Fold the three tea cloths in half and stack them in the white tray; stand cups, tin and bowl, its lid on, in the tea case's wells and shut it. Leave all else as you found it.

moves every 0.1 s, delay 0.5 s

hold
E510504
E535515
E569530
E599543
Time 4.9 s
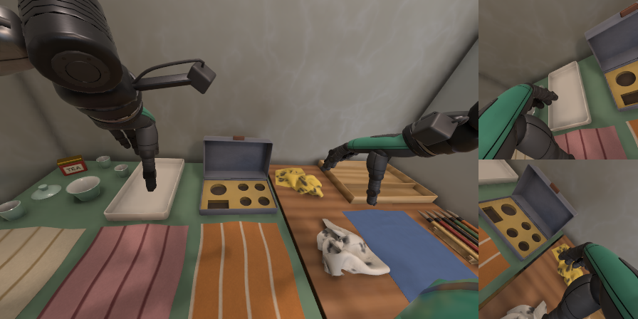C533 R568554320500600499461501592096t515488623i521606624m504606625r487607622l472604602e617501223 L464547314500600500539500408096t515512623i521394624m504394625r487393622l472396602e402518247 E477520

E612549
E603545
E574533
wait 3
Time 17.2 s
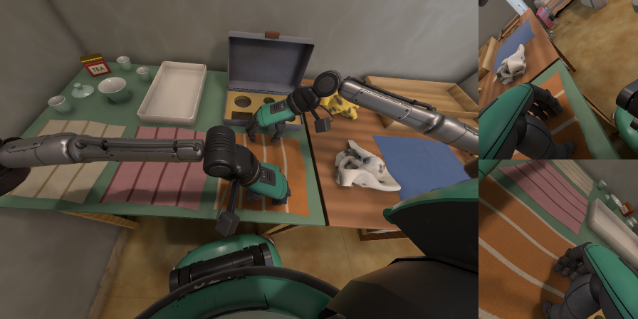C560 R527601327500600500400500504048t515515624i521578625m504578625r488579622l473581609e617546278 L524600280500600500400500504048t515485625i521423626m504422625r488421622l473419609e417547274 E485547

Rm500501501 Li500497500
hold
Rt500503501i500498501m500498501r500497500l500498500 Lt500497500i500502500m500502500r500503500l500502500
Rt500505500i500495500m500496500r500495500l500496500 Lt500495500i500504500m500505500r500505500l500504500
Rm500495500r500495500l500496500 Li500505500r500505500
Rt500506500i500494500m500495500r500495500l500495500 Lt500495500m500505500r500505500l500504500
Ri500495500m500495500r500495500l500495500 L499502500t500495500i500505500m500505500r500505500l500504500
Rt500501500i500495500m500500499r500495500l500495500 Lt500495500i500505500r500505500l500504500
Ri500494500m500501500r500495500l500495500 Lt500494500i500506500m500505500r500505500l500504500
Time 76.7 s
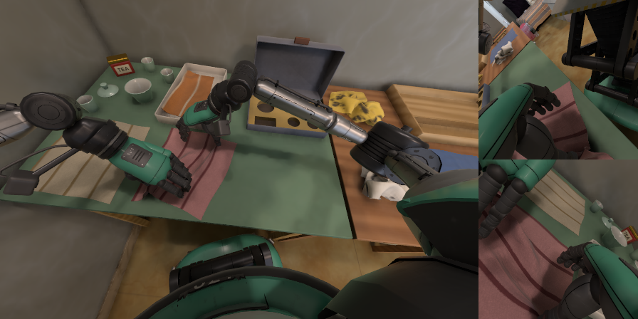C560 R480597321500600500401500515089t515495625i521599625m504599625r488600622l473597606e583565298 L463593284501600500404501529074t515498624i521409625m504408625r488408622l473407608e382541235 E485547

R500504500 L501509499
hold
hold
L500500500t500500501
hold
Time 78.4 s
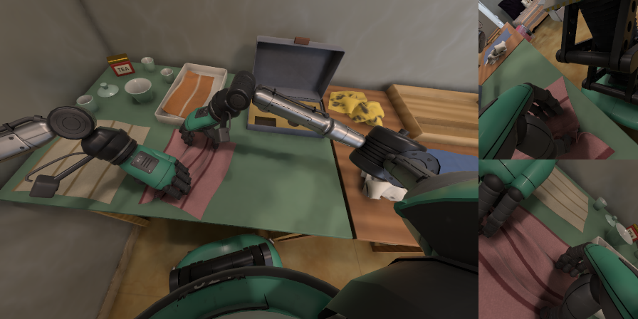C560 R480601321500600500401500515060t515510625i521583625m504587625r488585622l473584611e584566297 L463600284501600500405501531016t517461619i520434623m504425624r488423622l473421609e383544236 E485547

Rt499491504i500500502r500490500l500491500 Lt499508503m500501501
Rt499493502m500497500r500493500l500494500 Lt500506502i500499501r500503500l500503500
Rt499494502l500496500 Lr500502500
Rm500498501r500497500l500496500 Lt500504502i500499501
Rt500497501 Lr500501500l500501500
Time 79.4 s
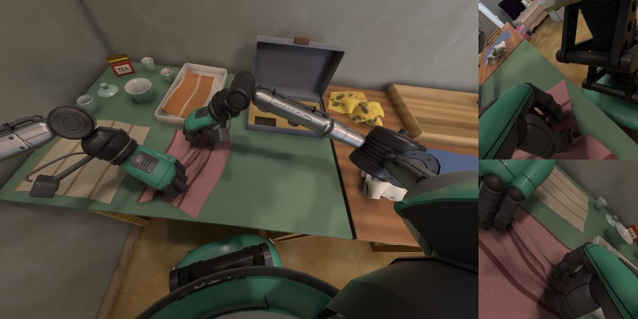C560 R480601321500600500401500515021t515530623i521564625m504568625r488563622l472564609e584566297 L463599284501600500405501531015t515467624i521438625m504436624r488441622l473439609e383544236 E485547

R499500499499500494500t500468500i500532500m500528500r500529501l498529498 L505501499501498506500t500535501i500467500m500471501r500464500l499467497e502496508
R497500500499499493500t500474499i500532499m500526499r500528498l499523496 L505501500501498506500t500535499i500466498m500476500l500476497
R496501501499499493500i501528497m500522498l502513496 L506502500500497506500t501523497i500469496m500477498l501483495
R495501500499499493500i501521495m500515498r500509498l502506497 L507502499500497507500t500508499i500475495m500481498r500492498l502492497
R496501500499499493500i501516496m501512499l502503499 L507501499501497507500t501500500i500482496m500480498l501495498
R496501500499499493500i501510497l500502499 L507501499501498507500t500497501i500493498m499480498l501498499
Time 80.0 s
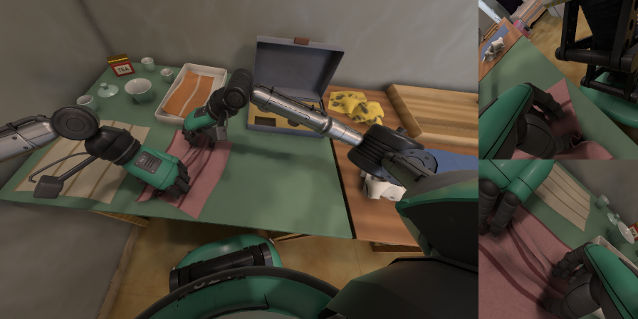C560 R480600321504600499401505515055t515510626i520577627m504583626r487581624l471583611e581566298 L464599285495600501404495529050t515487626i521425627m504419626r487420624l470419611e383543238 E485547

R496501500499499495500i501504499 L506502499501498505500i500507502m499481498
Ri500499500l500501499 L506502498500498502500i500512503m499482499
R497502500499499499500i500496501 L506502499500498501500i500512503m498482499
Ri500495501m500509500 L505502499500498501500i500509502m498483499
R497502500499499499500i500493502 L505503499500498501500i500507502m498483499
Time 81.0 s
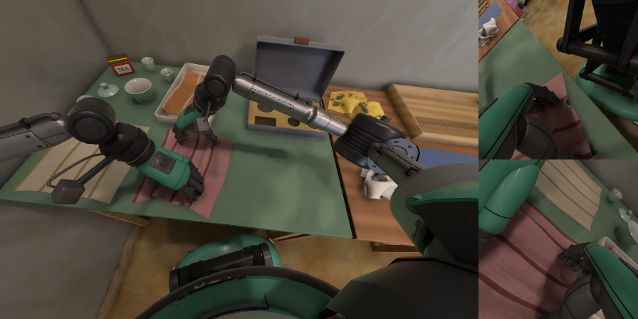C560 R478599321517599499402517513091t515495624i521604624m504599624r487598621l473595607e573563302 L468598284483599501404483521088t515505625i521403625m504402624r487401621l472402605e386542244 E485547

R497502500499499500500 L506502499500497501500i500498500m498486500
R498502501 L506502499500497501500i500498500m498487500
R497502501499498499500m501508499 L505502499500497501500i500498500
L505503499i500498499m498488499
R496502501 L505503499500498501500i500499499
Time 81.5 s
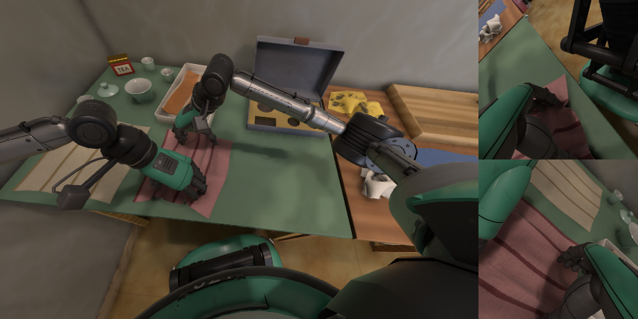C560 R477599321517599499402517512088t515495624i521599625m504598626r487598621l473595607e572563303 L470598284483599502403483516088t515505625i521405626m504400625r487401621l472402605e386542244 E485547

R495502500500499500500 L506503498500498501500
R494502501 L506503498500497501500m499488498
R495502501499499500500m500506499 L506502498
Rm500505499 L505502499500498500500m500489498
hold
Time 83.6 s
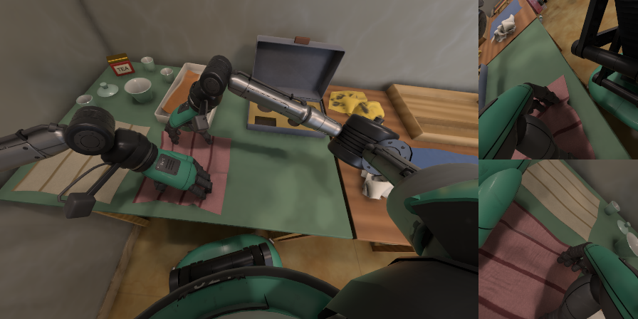C560 R472599322508600500400508506089t515495624i521598625m504601625r487598621l473595607e572565301 L473598283492600500401492509090t515505625i521402625m505398625r487401621l472402605e384544240 E485547

hold
hold
Rt502514500i500493500m500487500r500487500l497499501
Rt502515500i500491501m500485500r500486501
Ri500491501m500487500r500487500l498499501
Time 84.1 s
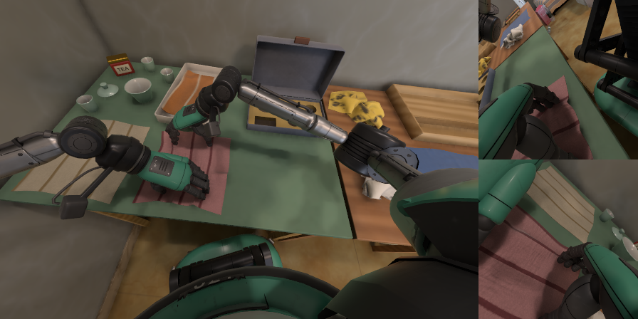C560 R472601322499600500400499504088t515495624i521598626m504599625r487598621l473596607e576567299 L473600283501600499400501508089t515505625i521402625m504401626r487401621l472402605e383545237 E485547

Ri500492500m500494500l500498501
Lm499501499
Ri500495499
hold
Lm500499500
L500500500
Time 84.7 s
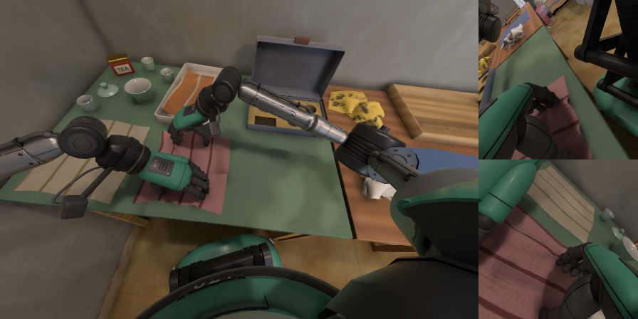C560 R472601322499600500400499504063t517508624i521589626m504584625r487584622l470594608e576567299 L473600283501600499400501508089t515505625i521402625m504401626r487401621l472402605e383545237 E485547

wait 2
R500494500500500496500t498495500i500506500m500506500r500507500l502499500 L500500500500500501500
R499489501500501493500t497487500i500512500m500512500r500512500l501504498 L500500500500500502500
R495485501499501492500t498485500i500514500m500514500r500514500l501507497 L500499499501500503500
R490488500499501493500t499490500 L500499499501500503500
R488491501500501494500 L501499499500500504500
R488495501500500496500 L501499500500500504500m501501501
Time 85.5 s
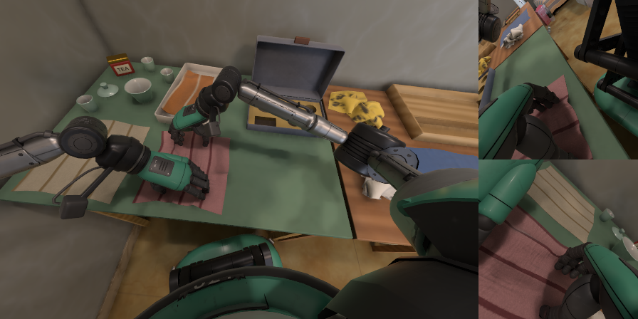C560 R472599322502600500400502504064t516507624i521586625m504586625r487587622l472592608e575567300 L473600283500600499400500508088t515505625i521402625m504401625r487401621l472402605e383545237 E485547

R492500501r500501500 L501499500500500503500e502495507
R496504500t501501500 L501499500500500503500e501495506
R500508500 L501500500500500504500
R502509500 L501500499500500504500
R503509500 L500500499500500504500m500501500
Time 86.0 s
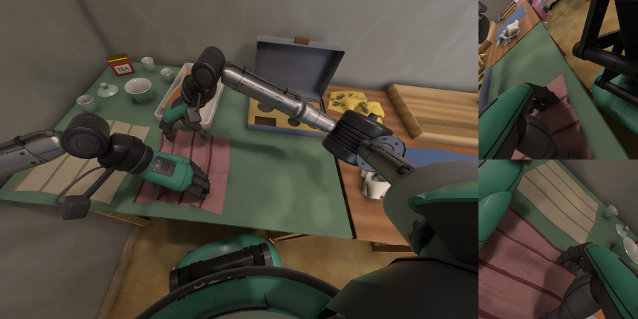C560 R469595322512599499401512506088t514495624i521598625m504598625r487598622l472599605e566563304 L473599283495600500400495508089t515505625i521402625m503401625r487401621l472402605e384544239 E485547

R502507500 L500500499500501504500
R503504499 L499501500
R504501499 L497501500
R506501499 L495501500
R507501500 L494501500m501503501
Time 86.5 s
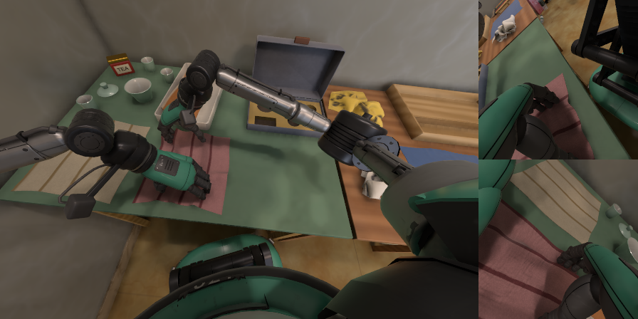C560 R468599323512599499401512505087t515496624i521598625m504598625r487599622l472599605e565564303 L473598283490600500401490508089t515505625i521402625m504401625r487401621l472402605e385543241 E485547

R507501500 L493501500
R507501500m500496501 L493501500
R507501499e506496500 L494502500m500505501
R507501499m500495501 L494502500m500506501
R507501499 L493502501m500507501
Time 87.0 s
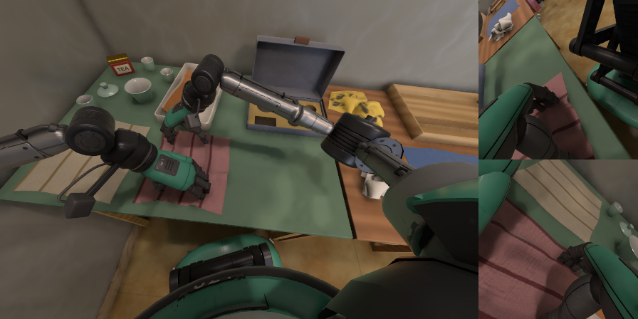C560 R470599322511599499401511505089t515496624i521598625m504601625r487599622l472599605e568564303 L472598283488599501401488509090t515505625i521402625m504399625r487401621l472402605e385542241 E485547

R507502499m500494501 L493502501m500508501
R507501500 L493502501
R507501500 L493502501m500509500
Rm500493501 Lm500510500
Rm500494500
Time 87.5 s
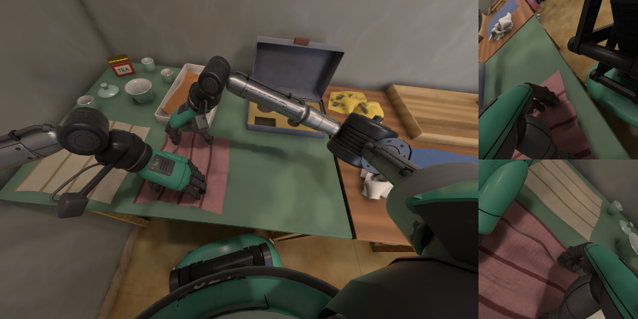C560 R473600322511599499401511505089t515496624i521598625m504601625r487599622l472599605e571564303 L469599283489599501401489509090t515505625i521402625m504398625r487401621l472402605e383542240 E485547

L498501500m500507501
hold
Lm500505501
Rt500502500i500498500m500495500r500498500l500498501 Lt500499500i500503500m500506500r500503500l500502501
R498498500t500508500i500492500m500491500r500492500l500494503 L499500500500499500500t500493500i500509500m500509500r500509500l500506503
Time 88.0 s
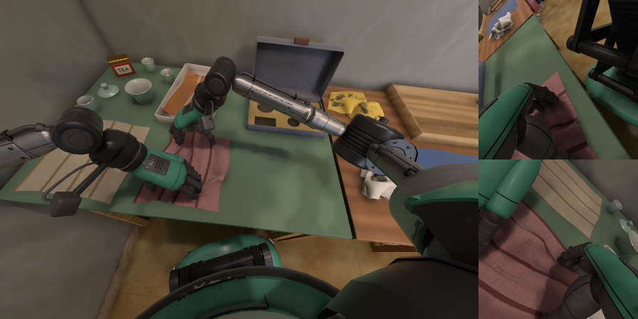C560 R475600322511599499401511505087t515496624i521598625m504598625r487599622l472599605e573564302 L467599284489599501401489509088t515505625i521402625m504403625r487401621l472402605e383542238 E485547

R495493500t500512500i500488500m500487500r500488500l500490504 L499498500t500489500i500513500m500512500r500513500l500510504
R493487500t500511500i500489500m500495500r500489500l500490503 L500495500500500499500t500490500i500512500m500512500r500513500l500510503
R495483501t500504500i500496500m500495500r500495500l500497501 L500493500500500498500t500490500i500512500m500510500r500512500l500510501
R499485500t500499500m500499500r500496500l500496500 L500494499500500497500t500490500i500505500m500505500r500505500l500504500
R502487499t500507500i500497500m500496500r500494500l500494500 L501495499500500497500t500491500i500505500m500504500r500505500l500503500
R505492499500500499500t499500500i500499500m500499500r500499500l500498500 L501496499500500497500i500504500m500503500r500507500l500507500
R505496500500500498500t500505500i500497500m500498500 L501497500499500497500t500501500i500501500m500501500r500501500l500501500
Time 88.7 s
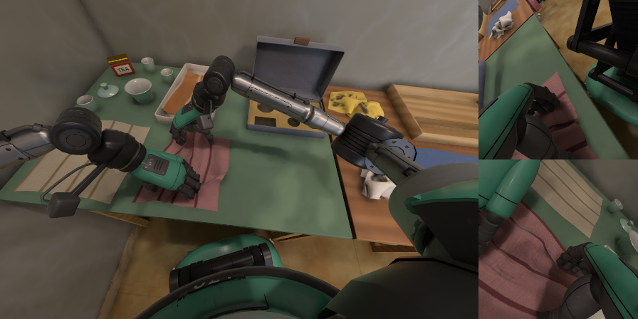C560 R474598322512599499401512505068t515505625i521588626m504587625r487590622l472591608e571563303 L467598283489599500401489508069t515497625i521412625m504414625r487412621l472409609e383541237 E485547

R504503500t500499500i500501500m500501500 L500499500499500497500t500499500i500501500m500501500r500501500l500503500
R501508499 L500500500500500497500r500498500l500499500
R500511499i500501500m500501500 L500500500500500497500
R499511500 L501500500500500497500
R499510500 L500501500m500499500
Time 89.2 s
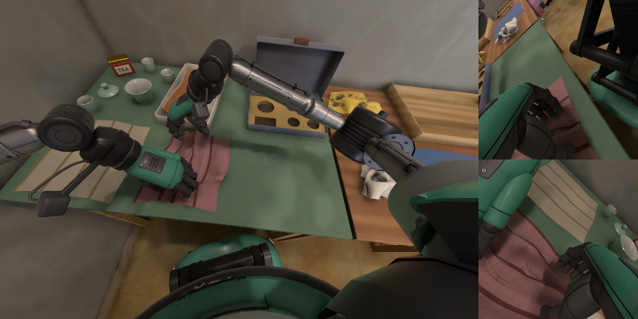C560 R475592322513599499401513505059t515510625i521584626m504584625r487583622l472585609e571561304 L467596283494600501401494508047t515485625i521422625m504422625r487423621l472420610e382541236 E485547

R500510500 L500502500500500498500
R501510500 L500503500
R501510500 L500505500
R502507500 L500507500
R503502500 L500507500
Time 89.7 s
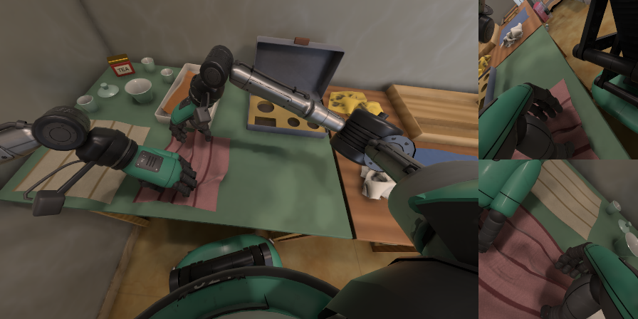C560 R475596322514599499401514505060t515510625i521585626m504585625r487585622l472586609e571563303 L468596283499600500400499509047t515485625i521422625m504423625r487422621l472420609e382541234 E485547

R505502500 L500507500
R505502500 L500506500
R504502500
R503502499m500498501 L500501500
Rm500497501
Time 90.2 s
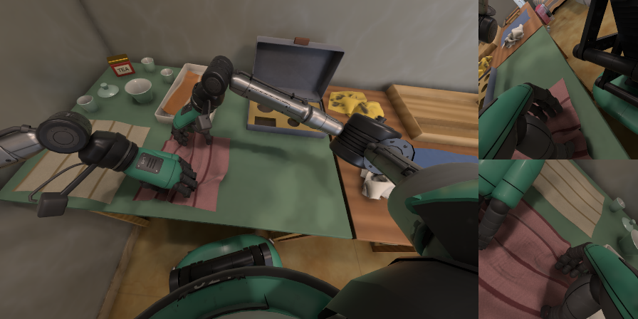C560 R476600322513599499401513505060t515510625i521584626m504584625r487585622l472586609e572564302 L468598283500600500400500509047t515485625i521422625m504422625r487422621l472420609e382542234 E485547

Rm500496501
hold
R502503500500500500500t500504500i500495500m500494500r500495500l501494500 Lt500494500i500505500m500505500r500505500l500504500
R502503499500500504500m500495500 L500501500
R502503499500500507500i500495500m500495500r500495500 Lm500505500r500505500
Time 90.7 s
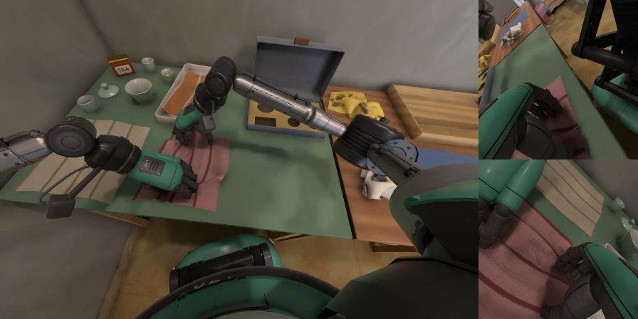C560 R477600322513599499401513505061t515510625i521585626m504587625r487585622l472586609e574564302 L468600283500600500400500509047t515484625i521422625m504422625r487422621l472420609e382543234 E485547

R502504500500501508500t500504500i500495500m500501500r500495500l500495500 Lt500495500i500505500m500505500r500505500l500504500
R501504500500500506500t500504500i500495500r500495500l500495500 Lt500494500i500505500m500505500r500505500l500504500
R501503500500500505500i500495500r500495500l500495500 Li500506500m500505500r500505500l500504500
R500503500500500503500t500504500i500495500r500495500l500495500 Lt500493500i500506500m500505500r500505500l500505500
Rt500504500i500494500r500495500l500495500 Lt500493499i500507499m500505500r500505500l501505500
Rt500505500i500494500r500495500l500495500 Lt500493499i500508499m500505500r500505500l501505500
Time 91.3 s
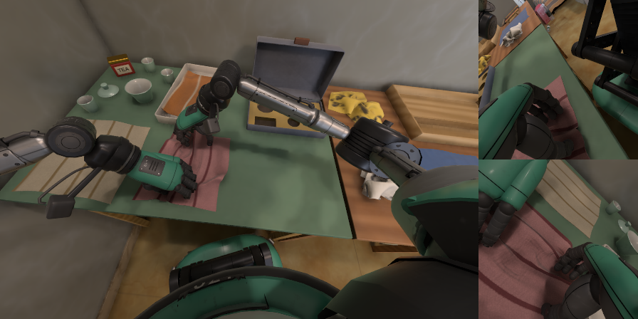C560 R477600321506600499400506505054t515513625i521579626m504584626r487580622l473580609e577566300 L468600283500600500400500509040t515481625i521425626m504427625r487427621l472424609e382543234 E485547

Ri500494500r500495500l500495500 Lt500494499i500507499m500505500r500505500l500505500
Rt500506499i500494499r500495500l500495500 L499501500i500506500m500505500r500505500l500505500
Rt500507499i500494499r500495500l500495500 Lt500496500i500505500m500506500r500505500l500506500
Ri500494499r500495500l500495500 Li500505500m500506499r500505500l500506500
Rt500505500i500496500r500495500l500495500 Lt500496500i500506500m500506499r500505500l500506500
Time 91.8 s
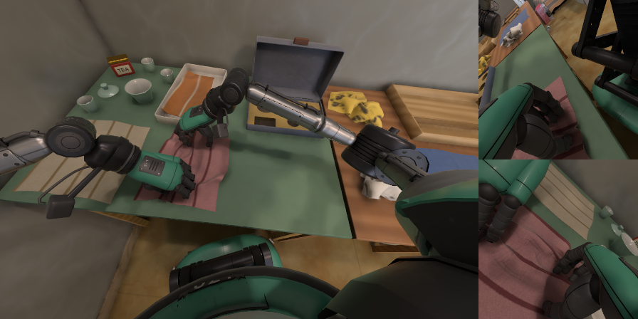C560 R476601322499600500400499505046t515517625i521571626m504585625r487572622l473572609e579567298 L468600283500600500400500509025t515473625i521430626m504435625r487435621l472431610e382543234 E485547

Rt500504500i500496500r500495500l500495500 Lt500496500i500506500m500506499r500505500l500506500
Rt500504500i500496500r500494500l500495500 Lt500496500i500507500m500506500r500505500l500506500
Rt500505500i500495500r500494500l500495500 Lt500496500i500508499m500505500r500505500l500506500
Rt500506500i500495500r500494500l500495500 Lt500495500i500503499m500506500r500505500l500506500
Rt500506500i500494500r500494500l500495500 Lt500494500m500507499r500506500l500505499
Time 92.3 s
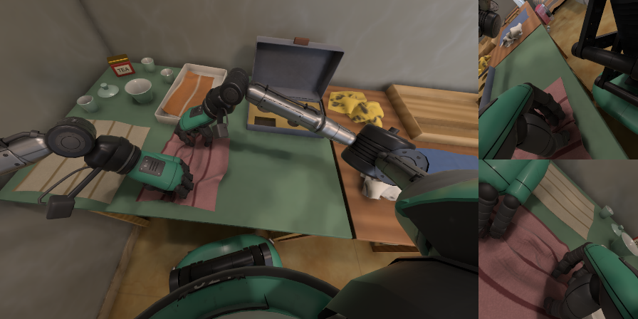C560 R476601322499600500400499505036t515523624i521564625m504584625r487564622l472564609e579567298 L468600283500600500400500509012t515466624i521437626m504441626r487443622l472440610e382543234 E485547

Rt500505499i500494499r500494500l500495500 Lt500493499m500507499
Rt500502499i500493499r500494500l500495500 Lt500492499m500501499
R499502500i500493499r500494500l500495500 Lt501484495i499508498m500506497r500500499
Rl500496500 Lt503470487i499516494m501510495
Ri500494499 Lt505460477i498523490m501514493
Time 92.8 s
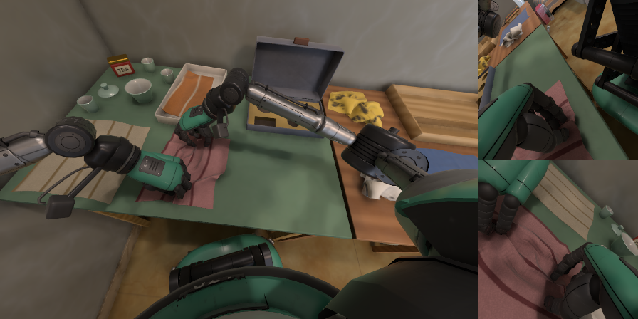C560 R477601322499600500400499505033t515524625i521560626m504585625r487556622l472557609e579567298 L468600283500600500400500509004t515463625i521442626m504446626r487449622l472448610e382543234 E485547

Ri499494499 Lr501501500
Rt500507499i499495498m500498500r500513500l500508500
Rt502523493i498487494m500493499r500515499l501515500
Rt504535486i498480490m501489498r500512499 Lt504463478m503514493r500501500
Rt504534484i498481490m501488498l501507500 Li492519491
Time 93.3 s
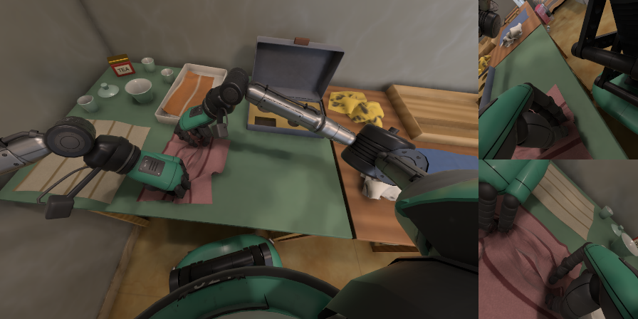C560 R476601322499600500400499505028t515527624i522554626m504584625r487548622l472550609e579567298 L468600283500600500400500509000t515459625i521444625m504447627r487452621l472451609e382543234 E485547

Rt504527486i499482491r500500501l500501500
Rt505526487i498480490m500494499r500498501l500497500
Ri497479489m500496499r500496500l500496500
Rt506525487i497478489m500497500
Rm500497500r500496499l500497500
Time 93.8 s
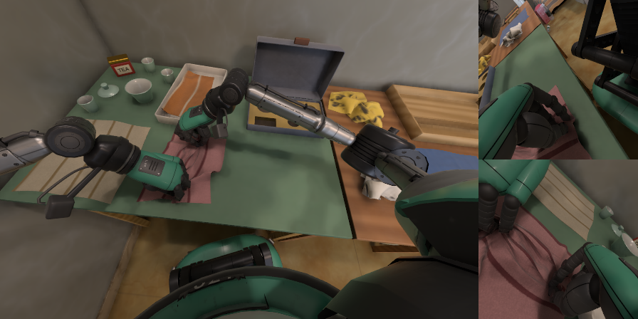C560 R476601321499600500400499505007t515541621i520548624m504578624r487561621l473563609e579567298 L468600283500600500400500509000t517457624i527445625m502448626r488453622l472451609e382543233 E485547

Rt507517491i498485492
Rt508517491m500497500r500496500l500497500
Lt504464479i493520491
Rm500497499l500498500
Rt508516491r501498500l500498500
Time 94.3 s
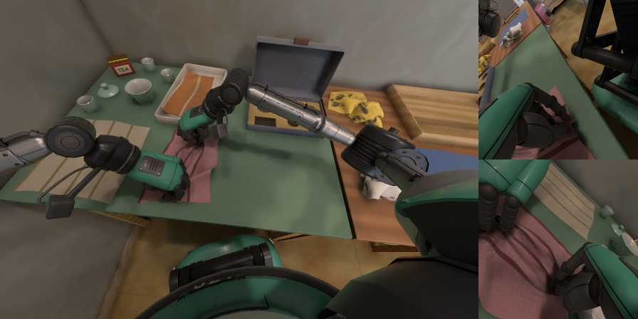C560 R476601321500600500400500505000t511553617i521542622m504568623r487558622l473559609e579567298 L468600283500600500400500509000t517456624i526445625m501449626r488453622l472451609e382543233 E485547

Rm500497499 Li495521490
Lt505464479
hold
hold
hold
